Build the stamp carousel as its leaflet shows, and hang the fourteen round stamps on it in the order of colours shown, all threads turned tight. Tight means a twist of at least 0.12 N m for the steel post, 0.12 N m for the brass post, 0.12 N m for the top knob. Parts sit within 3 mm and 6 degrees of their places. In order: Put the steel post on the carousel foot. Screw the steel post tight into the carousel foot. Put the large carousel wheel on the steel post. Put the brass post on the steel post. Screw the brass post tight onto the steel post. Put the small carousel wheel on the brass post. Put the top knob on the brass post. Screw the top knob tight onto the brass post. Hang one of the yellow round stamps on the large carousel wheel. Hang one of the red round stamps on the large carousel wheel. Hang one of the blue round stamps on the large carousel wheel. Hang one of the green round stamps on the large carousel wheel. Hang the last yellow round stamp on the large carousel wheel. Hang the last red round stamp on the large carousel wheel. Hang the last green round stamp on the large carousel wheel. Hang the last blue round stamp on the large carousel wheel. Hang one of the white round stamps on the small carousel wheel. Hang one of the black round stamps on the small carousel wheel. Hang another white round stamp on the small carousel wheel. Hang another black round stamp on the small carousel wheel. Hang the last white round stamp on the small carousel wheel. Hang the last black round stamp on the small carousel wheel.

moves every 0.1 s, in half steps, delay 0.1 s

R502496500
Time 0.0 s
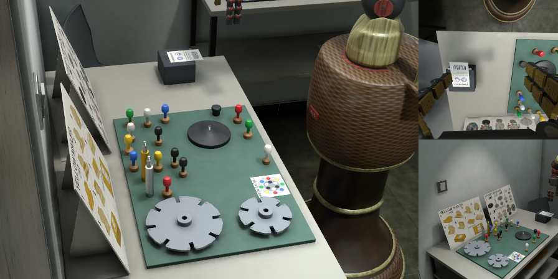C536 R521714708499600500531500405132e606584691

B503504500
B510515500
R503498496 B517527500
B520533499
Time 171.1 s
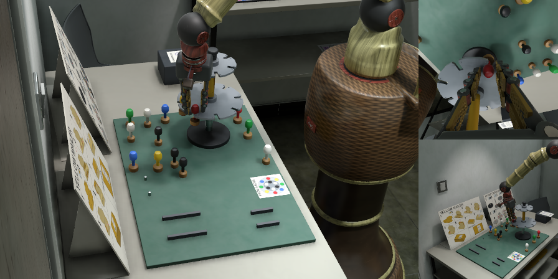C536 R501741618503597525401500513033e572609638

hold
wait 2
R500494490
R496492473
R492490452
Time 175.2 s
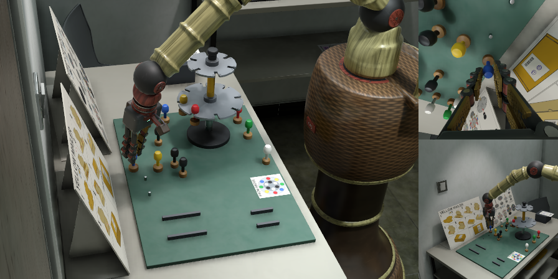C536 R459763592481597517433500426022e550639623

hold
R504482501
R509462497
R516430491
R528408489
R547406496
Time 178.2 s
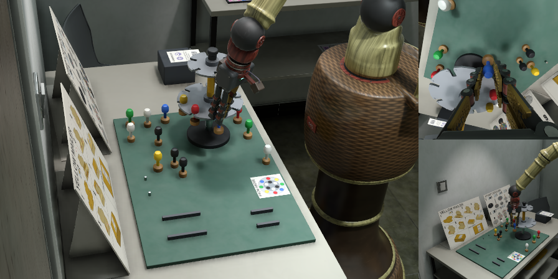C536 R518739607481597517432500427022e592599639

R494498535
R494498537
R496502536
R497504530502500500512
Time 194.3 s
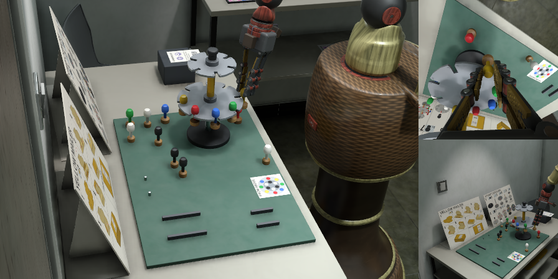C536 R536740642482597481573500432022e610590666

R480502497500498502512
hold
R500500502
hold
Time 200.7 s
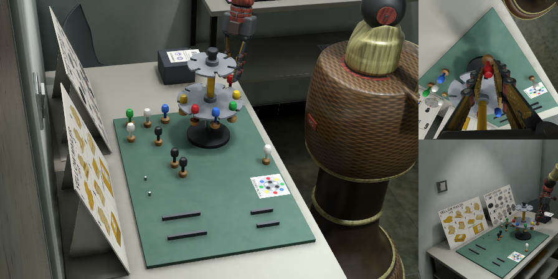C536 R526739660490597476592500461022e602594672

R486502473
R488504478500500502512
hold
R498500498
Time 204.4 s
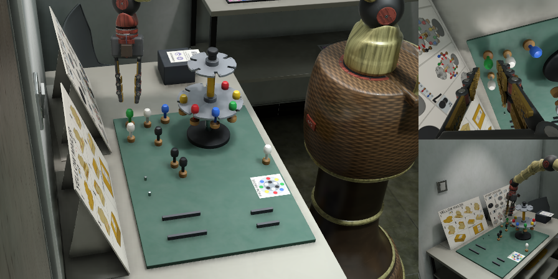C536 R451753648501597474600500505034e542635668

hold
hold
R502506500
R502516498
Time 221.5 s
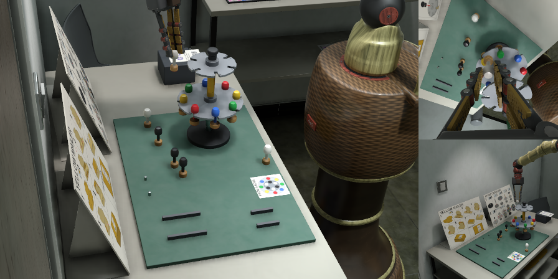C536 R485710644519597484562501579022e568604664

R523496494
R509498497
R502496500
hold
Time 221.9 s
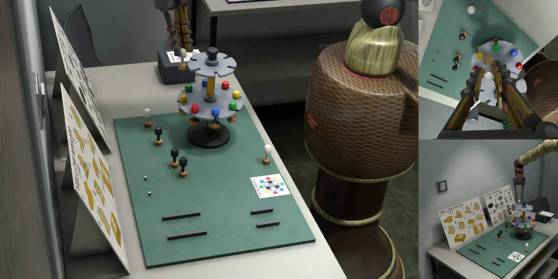C536 R489709643520597484560501580022e572602664

hold
hold
R512498498500498500500
R523498494
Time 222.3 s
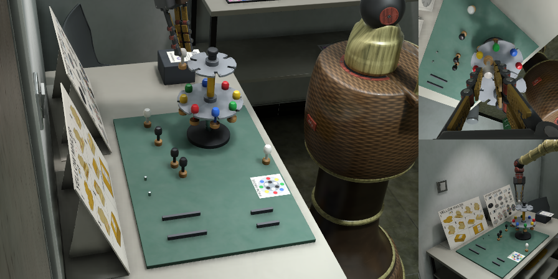C536 R489709644520597484560501580022e572602664

R534498492502498498500
R538498490
R536502492
R530504493500500500512
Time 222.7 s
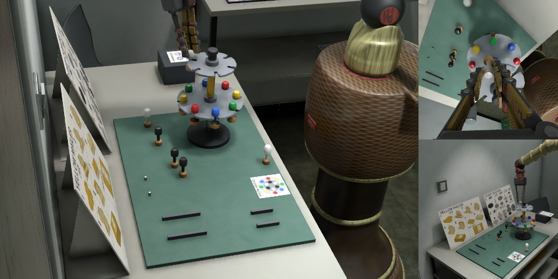C536 R496709642521597485559500581022e576600663

R517502497
R506500499
hold
R502498500
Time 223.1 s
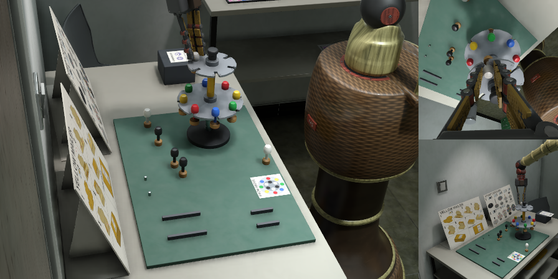C536 R498710641521597485559500581023e578598663

hold
hold
hold
hold
hold
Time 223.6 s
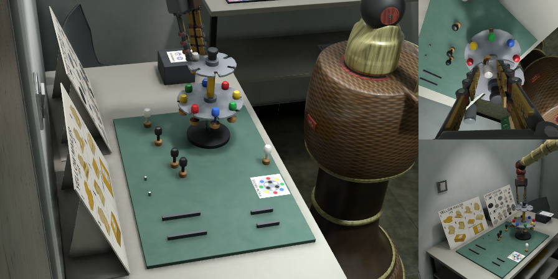C536 R498711641521597485559500581034e578598663

hold
hold
R502498502
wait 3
R492494511
R479492519
R460492532500502500500
R447496538500504500500
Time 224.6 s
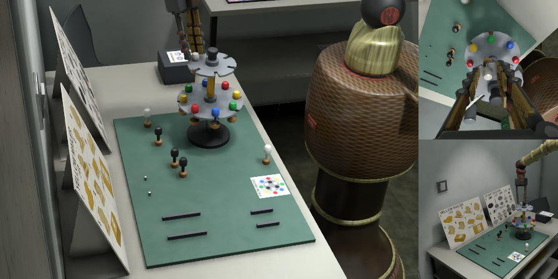C536 R496710643521597485559500581034e576599663

R440514532500514500500
R442538519500526502500
R450562494500540502500
R461576469500548502500
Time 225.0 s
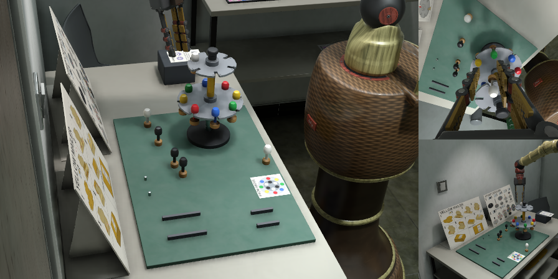C536 R485713648520597483566499575034e567605666

R470584448500552502500
R478586439502554502500
R482586436502554502500
R486586437500552502500
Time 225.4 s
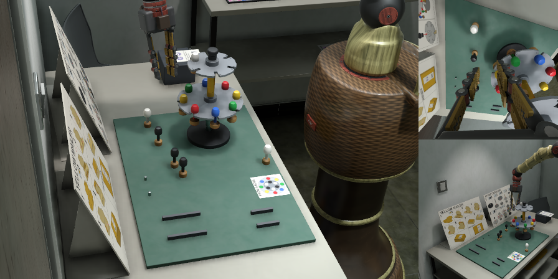C536 R477730640513597478587499549034e560612664

R489586443500550502500
R494584454500548502500
R499566469500538502500
R503544482500524502500
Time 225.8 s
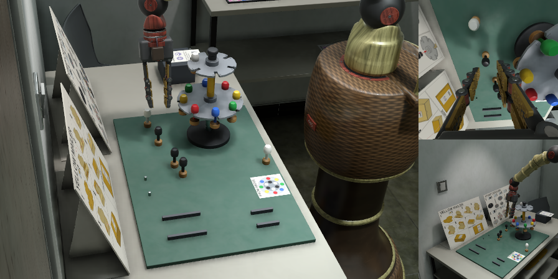C536 R474747629505597475599499517034e556620659

R503518492500512502500
hold
hold
R502506498
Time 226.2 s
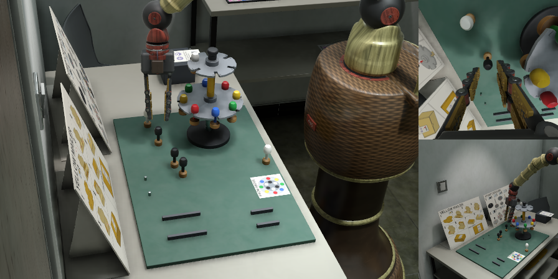C536 R474753627501597474600500505034e555622658

R503518496
R503532494
R501536492
R501532492
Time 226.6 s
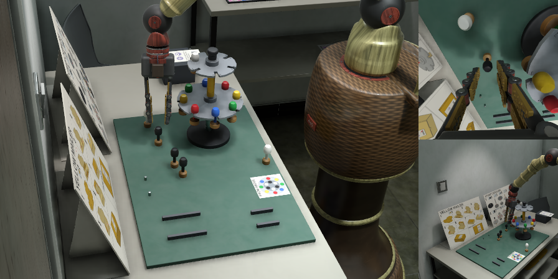C536 R474757626502597474600500506034e554624657

R501524494498502500484
R502512498
R502504500
hold
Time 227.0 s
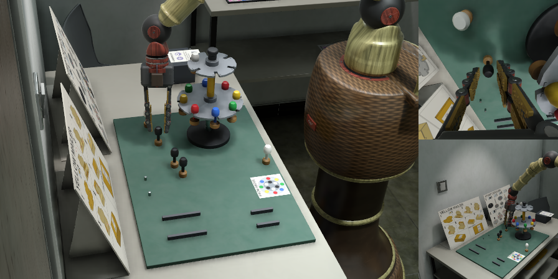C536 R474763625502596474600499505034e551627656

hold
hold
hold
hold
R501482504
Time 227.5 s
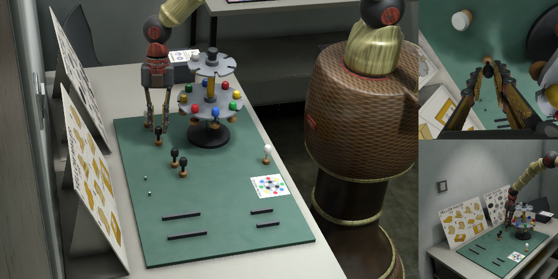C536 R474763625502596474600500505022e551628656

R502462512500502502500
R504430527500504502500
R507412542500506500500
R514406561500506498500
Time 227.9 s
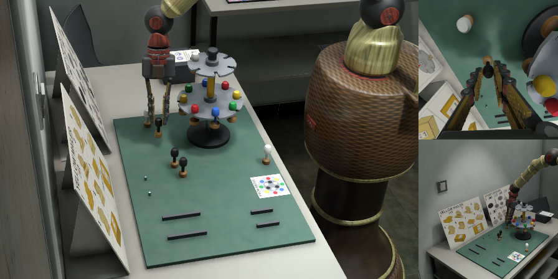C536 R474755628500596473600501503022e554623658

R522416577500506498500e538458537
R528424586500506498500e542462540
R531428590500506498500
R536426589500508498500
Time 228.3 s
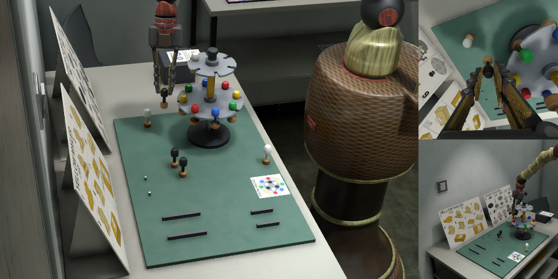C536 R478739643499596473600500498022e564613665

R544426585502508498500
R554426578502506500500
R563426570502506498500
R574426557500506498500
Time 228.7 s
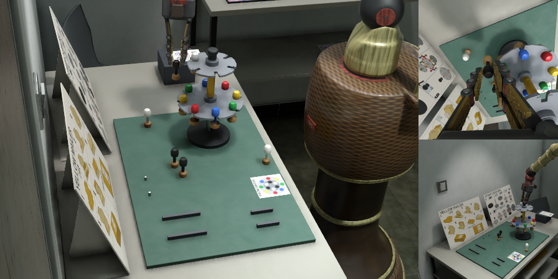C536 R487724660497596474600501493022e576603672

R578428540500506498500
R580436509500506498500
R570450479500506498500
R547470461500504498500
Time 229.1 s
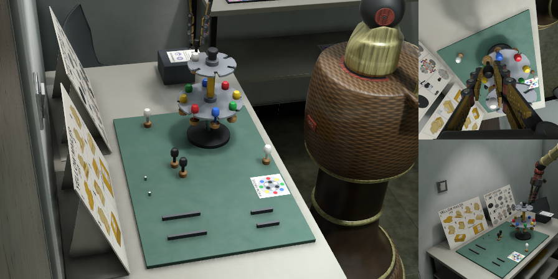C536 R502711666496596474599501488022e593593674

R525486460500502498500
R508496475500502498500
R504498490
hold
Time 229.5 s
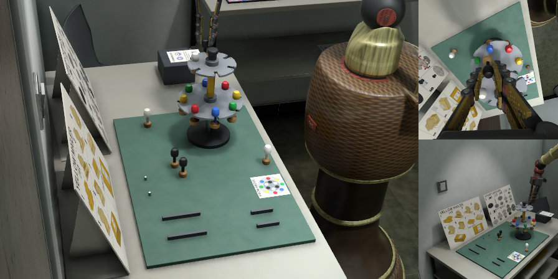C536 R506709659496597475599500486022e600590672

hold
hold
R506498489
R510498479
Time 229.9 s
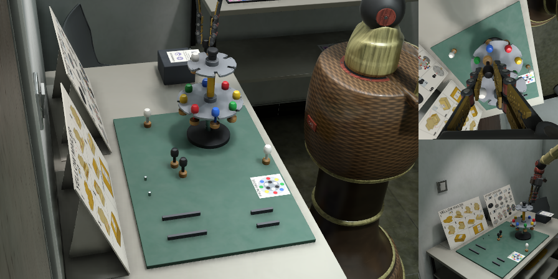C536 R507709659496597474599500486022e600590672

R511498469
R512498467
R510500467
R509502473500500500512
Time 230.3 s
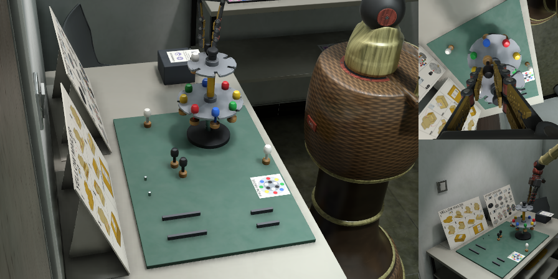C536 R509709653496597475599500486022e601590670

R505504485
hold
R502500502498500500500
hold
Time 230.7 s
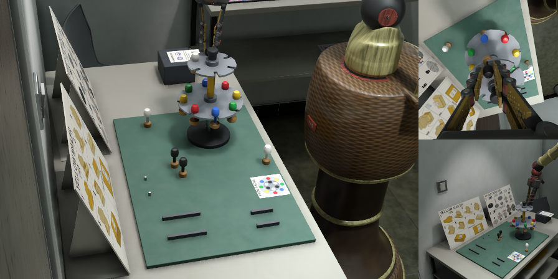C536 R509710650496597475599500486022e601590669

hold
R502496500
hold
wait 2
R504494515
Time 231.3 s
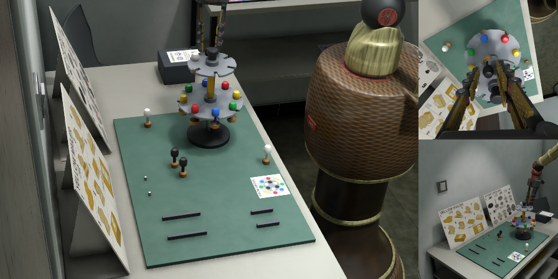C536 R509710650497597474599500486034e601590669

R505492531
R507490554
R505496566500504500500
R489514567500512500500
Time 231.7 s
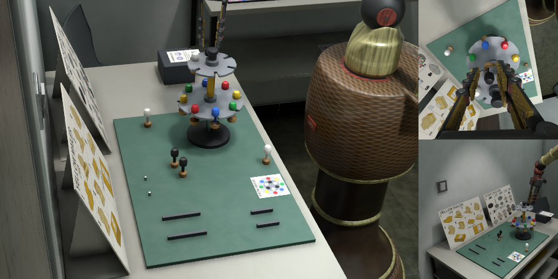C536 R510709657496596474599500486034e602590671

R466536555500522500500
R444556533502532498500
R431568511502540500500
R429574486502544500500
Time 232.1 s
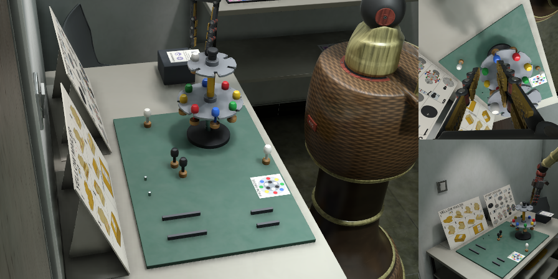C536 R502718667493597475595499470034e595593674

R432574470502544502500
R432572458502542502500
R433570452502542502500
R431570450500542502500
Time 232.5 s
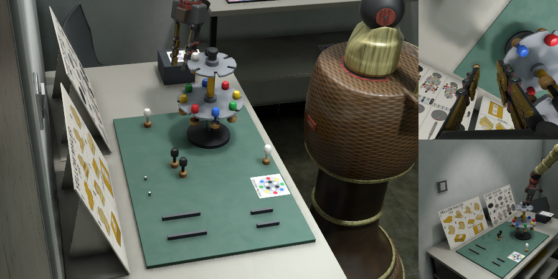C536 R487733661486597479583499444034e581600673

R431568452500540502500
R435568454500540502500
R438562457502538502500
R455548466499530504500
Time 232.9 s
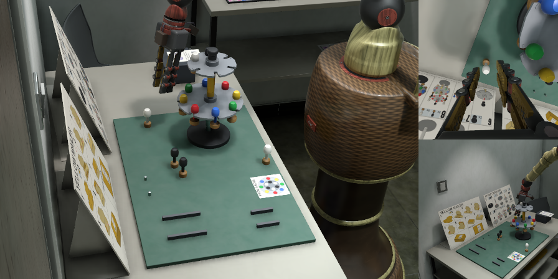C536 R473747652481597483564499423034e567610668

R469528477499518504500
R488510488500508502500
hold
hold
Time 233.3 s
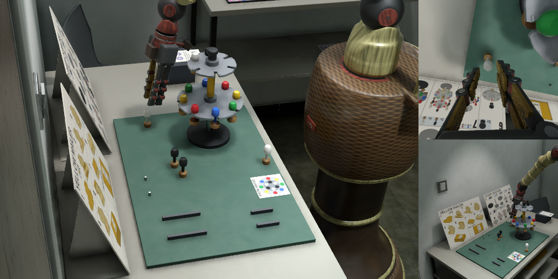C536 R468753648479597486555500416034e561616664

R502496498500500502500
hold
hold
R498506500
